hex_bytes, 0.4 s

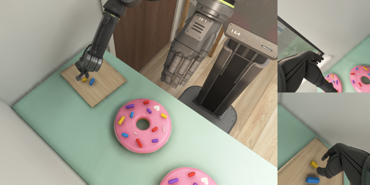R -257 831 568, 0 100 -1, -71 1 70, 13, tips 12 22 104, 13 57 106, 5 37 62, -8 33 55, -18 33 50. L 89 359 273, 0 100 0, 63 0 77, 81, tips 13 10 103, 18 -89 104, 3 -90 105, -11 -90 102, -24 -88 86. Base. Camera 1683, 1 87 49, 100 -1 0

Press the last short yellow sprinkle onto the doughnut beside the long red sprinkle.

8088088137F680981ED7E8008008008008008008008008008008008008008008007FB7FF7FF800800800000800800800800800800800800800800800800800800800800800800
